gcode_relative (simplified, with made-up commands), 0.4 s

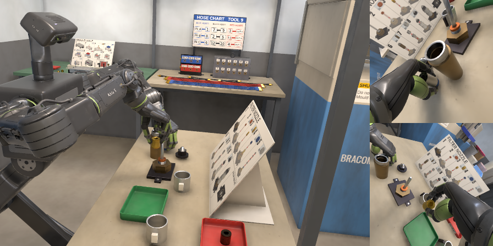R 423 -75 184, 0 0 -100, 86 51 0, 19, tips 15 31 124, 25 64 125, 6 66 125, -10 43 56, -22 42 51. L 418 219 24, 0 -1 -100, -86 50 0, 22, tips 14 -27 124, 23 -65 125, 6 -63 125, -10 -43 56, -22 -42 51. Base. Camera 581 -942 572, -7 94 -35, 99 10 6

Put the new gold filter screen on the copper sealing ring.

T1 G91 G1 X4.4 Y85.8 Z4.1 A-0.3 B0.3 C0.0 S3.8
T2 G91 G1 X-0.1 Y0.4 Z0.0 A0.0 B0.0 C0.0 S6.8
